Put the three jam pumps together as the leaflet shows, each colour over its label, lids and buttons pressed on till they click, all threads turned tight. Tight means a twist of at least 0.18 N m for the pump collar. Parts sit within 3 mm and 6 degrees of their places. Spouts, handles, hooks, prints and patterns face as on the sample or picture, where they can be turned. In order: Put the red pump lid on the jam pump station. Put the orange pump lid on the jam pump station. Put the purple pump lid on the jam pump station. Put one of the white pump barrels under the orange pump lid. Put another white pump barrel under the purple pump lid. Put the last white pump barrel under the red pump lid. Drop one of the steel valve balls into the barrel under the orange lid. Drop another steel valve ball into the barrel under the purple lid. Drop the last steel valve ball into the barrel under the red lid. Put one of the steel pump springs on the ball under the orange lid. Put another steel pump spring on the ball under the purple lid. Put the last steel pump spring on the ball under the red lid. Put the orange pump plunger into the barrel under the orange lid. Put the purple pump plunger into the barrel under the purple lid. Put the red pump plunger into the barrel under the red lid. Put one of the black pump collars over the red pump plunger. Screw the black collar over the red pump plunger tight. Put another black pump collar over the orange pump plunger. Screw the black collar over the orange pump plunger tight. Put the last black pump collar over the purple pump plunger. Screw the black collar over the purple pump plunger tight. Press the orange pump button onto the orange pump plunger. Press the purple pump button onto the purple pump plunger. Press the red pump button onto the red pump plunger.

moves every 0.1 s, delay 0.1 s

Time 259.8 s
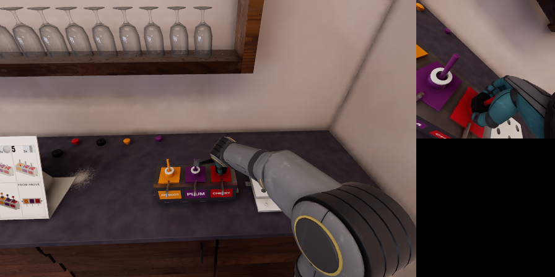C538 R512629372501600503527497596038t513515604i518565605m503566605e536552280

R502501503501572498500
R502501503501575498500
R503501502500576498500
R503501501499575498500t501510499i500495499m500496499
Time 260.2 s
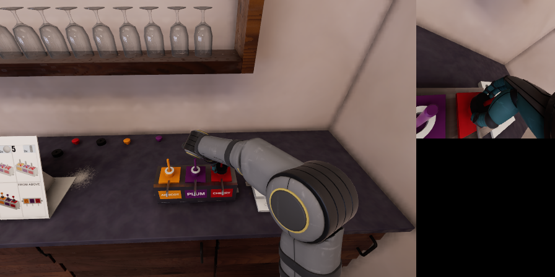C538 R513629373503600502586496551038t513514604i518564605m503565605e531559297

R502501500499566498500t501504500i500499500m500499500
R502501499499553498500t501500500i500501500m500501500
R501501499499535499500t501500500i500502500m500502500
R501501499t501499500i500503500m500503500
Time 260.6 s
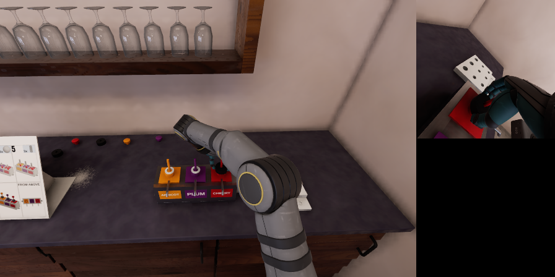C538 R513629372504600499599496485041t513512604i518565605m503565605e525571309

Rt500498500i500503500m500503500
Rt500497500i500503500m500503500
hold
Ri500502500
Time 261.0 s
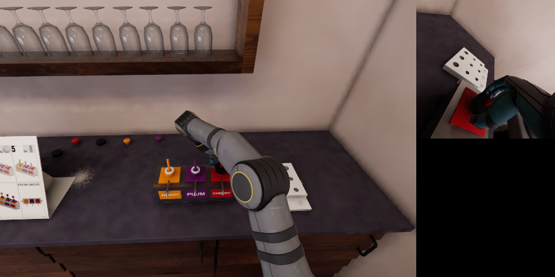C538 R513629372504600498596495474047t513509604i518569605m503569605e525572310

Rm500501500
R501500500501500502500
R501500500502498505500
R501499500502488505500
R501499500501474503500
